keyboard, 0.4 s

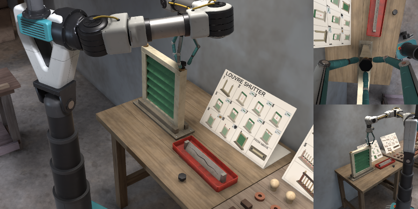R 117 825 1538, 0 100 0, -99 0 -17, 43, tips 0 -28 199, 24 14 199, -24 14 199. Base. Camera 1206, 0 56 83, 100 0 0

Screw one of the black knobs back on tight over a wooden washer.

> s1 q39 x8 thumb 0 4 0 index -3 -2 1 middle 4 -2 0
